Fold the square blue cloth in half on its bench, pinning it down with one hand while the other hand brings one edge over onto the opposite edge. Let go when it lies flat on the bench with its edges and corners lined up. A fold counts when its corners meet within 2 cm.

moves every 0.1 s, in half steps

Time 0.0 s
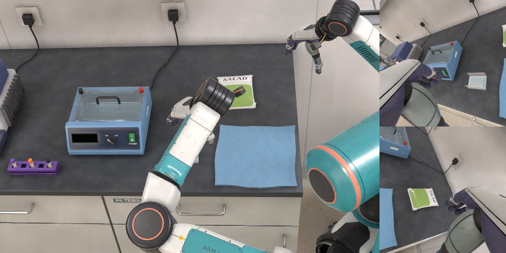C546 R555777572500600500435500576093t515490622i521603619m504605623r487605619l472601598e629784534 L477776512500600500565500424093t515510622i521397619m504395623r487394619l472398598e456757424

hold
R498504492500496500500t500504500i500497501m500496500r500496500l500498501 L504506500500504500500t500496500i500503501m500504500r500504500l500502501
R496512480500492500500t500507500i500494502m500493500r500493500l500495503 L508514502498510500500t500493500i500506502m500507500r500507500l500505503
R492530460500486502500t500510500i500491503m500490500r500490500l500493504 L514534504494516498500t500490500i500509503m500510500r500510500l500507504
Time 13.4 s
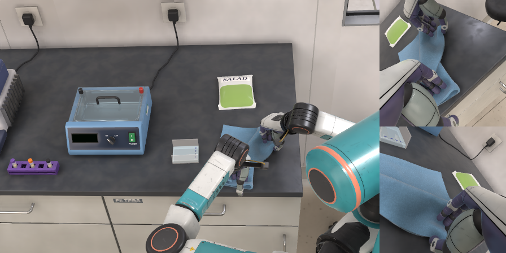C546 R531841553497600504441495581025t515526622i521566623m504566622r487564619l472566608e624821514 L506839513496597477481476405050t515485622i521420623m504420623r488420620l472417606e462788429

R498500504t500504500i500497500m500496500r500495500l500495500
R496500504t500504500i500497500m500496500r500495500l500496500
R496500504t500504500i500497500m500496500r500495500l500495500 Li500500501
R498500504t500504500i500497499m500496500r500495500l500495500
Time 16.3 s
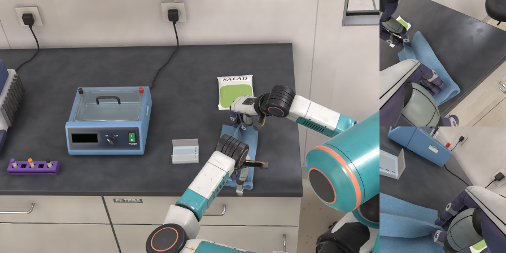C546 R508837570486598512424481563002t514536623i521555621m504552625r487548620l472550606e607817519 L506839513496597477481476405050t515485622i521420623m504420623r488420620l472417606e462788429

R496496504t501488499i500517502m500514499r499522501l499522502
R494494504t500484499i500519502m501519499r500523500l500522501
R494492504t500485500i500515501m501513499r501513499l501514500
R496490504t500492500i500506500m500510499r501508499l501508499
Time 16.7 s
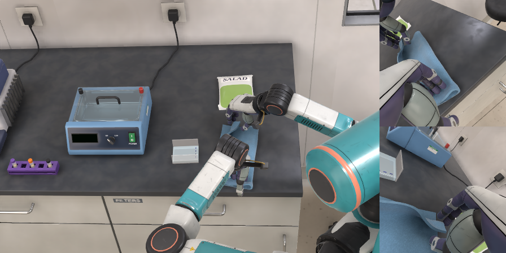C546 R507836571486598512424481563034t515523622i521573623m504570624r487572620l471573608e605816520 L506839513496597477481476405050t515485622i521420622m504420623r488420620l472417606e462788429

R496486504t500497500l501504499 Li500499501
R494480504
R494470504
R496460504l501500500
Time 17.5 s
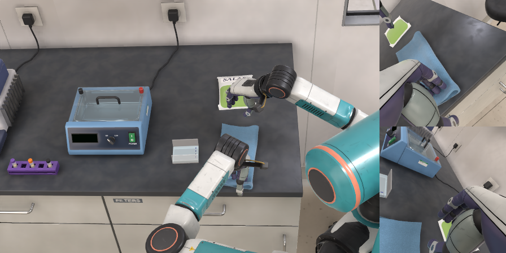C546 R510817570486598512424481563040t515519622i521575623m504575623r487575620l473577607e606810524 L506839512496597477481476405050t515485622i521420623m504420623r488420620l472417606e462787429

R566446454 L500458488
R572458450 L500436474i501500500m500501500e482464488
R568468448 L498430458i501500500
R562476452 L498434446
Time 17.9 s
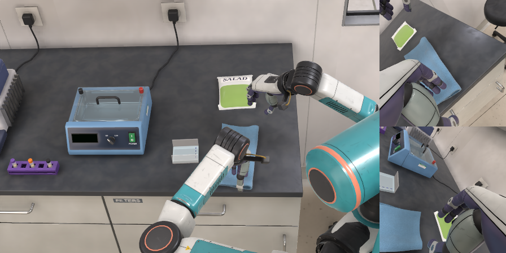C546 R525807559485598513424481563040t515519622i521575623m504575623r487575620l473578607e619809524 L506826507495597477481476405050t515485622i521420623m504420623r488420620l472417606e459781426

R548484464 L500444436
R532492476 L500452430
R518496486 L500462438
R510498494 L502476456
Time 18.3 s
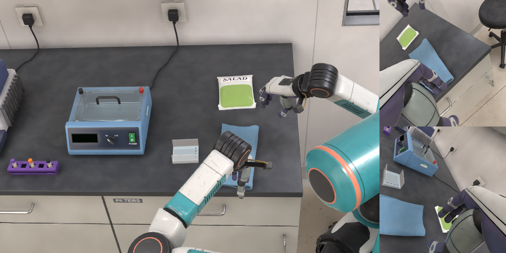C546 R532804553485598513424481562040t515519622i521575623m504575623r487575620l473578607e626808524 L506816493495597477481477405050t515485622i521420623m504420623r488420620l472417606e454777417

L502488476
hold
hold
hold
hold
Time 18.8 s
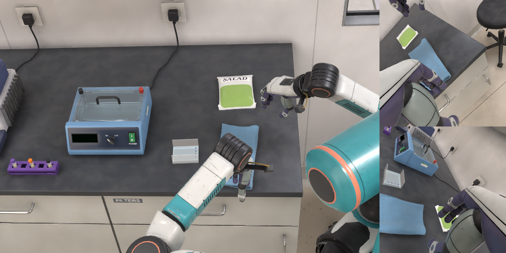C546 R533805553486598512424481563040t515519622i521575623m504575623r487575620l473578607e626808524 L507814490496597476481476405050t515485622i521420623m504420623r488420620l472417606e453776415

hold
hold
hold
hold
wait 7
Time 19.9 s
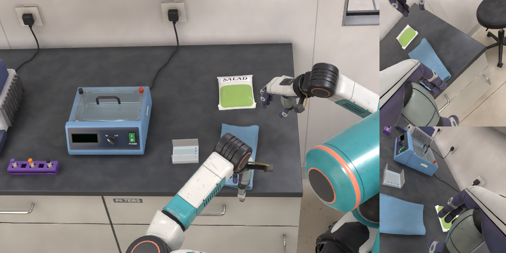C546 R533805554486598512424481563040t515519622i521575623m504575623r487575620l473578607e626808524 L506814490496597476481476405050t515485622i521420623m504420623r488420620l472417606e453776415

hold
R500498500
L500500500
hold
hold
L500498500
done
